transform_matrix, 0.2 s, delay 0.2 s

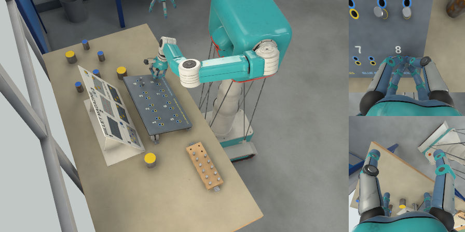R 322 -399 215, 0 0 -100, 0 100 0, 126, tips 0 -73 123, 72 0 123, 0 72 123, -72 0 123. L 454 -30 84, 34 6 -94, 77 -58 25, 6, tips 0 9 122, 9 0 123, 0 -10 122, -10 0 123. Base. Camera 625 998 1303, -14 -52 -84, -97 26 0
right matrix: -1.000 0.000 -0.001 0.322 0.000 1.000 0.000 -0.399 0.001 0.000 -1.000 0.215; gripper: 0.126; thumb: 0.000 -0.073 0.123; index: 0.072 0.000 0.123; middle: 0.000 0.072 0.123; ring: -0.072 0.000 0.123
left matrix: 0.533 0.774 0.342 0.454 0.810 -0.583 0.059 -0.030 0.246 0.246 -0.938 0.084; gripper: 0.006; thumb: 0.000 0.009 0.122; index: 0.009 0.000 0.123; middle: 0.000 -0.010 0.122; ring: -0.010 0.000 0.123
base: 0.000 0.000 0.000

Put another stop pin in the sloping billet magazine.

left matrix: 0.533 0.774 0.343 0.455 0.810 -0.584 0.059 -0.029 0.246 0.246 -0.938 0.080; gripper: 0.000; thumb: 0.000 0.008 0.121; index: 0.007 0.000 0.121; middle: -0.001 -0.008 0.121; ring: -0.007 0.000 0.121
